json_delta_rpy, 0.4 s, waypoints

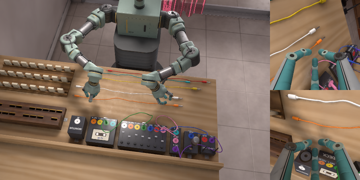R 597 -228 92, 15 -22 -96, 36 92 -15, 21, tips 0 -18 146, 17 9 147, -16 9 147. L 540 241 78, -1 53 -85, -1 85 53, 23, tips 0 20 147, 17 -10 146, -17 -10 146. Base. Camera 1314 124 1511, -49 -5 -87, -13 99 1

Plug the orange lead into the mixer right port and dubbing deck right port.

{"right": {"position": {"x": -42.5, "y": -47.6, "z": -13.6}, "rotation": {"roll": -18.3, "pitch": 19.1, "yaw": 17.6}, "thumb": {"thumb_x": 0.0, "thumb_y": 0.2, "thumb_z": 0.8}, "index": {"index_x": 0.4, "index_y": 0.0, "index_z": 0.2}, "middle": {"middle_x": -0.4, "middle_y": -0.6, "middle_z": -0.3}}, "left": {"position": {"x": -0.2, "y": 1.3, "z": -0.4}, "thumb": {"thumb_x": 0.0, "thumb_y": 0.8, "thumb_z": 0.0}, "index": {"index_x": 0.0, "index_y": 0.7, "index_z": 0.4}, "middle": {"middle_x": 0.1, "middle_y": 0.0, "middle_z": 0.0}}, "base": {"forward": 0.0, "left": 0.2, "turn_left": 0.0}}
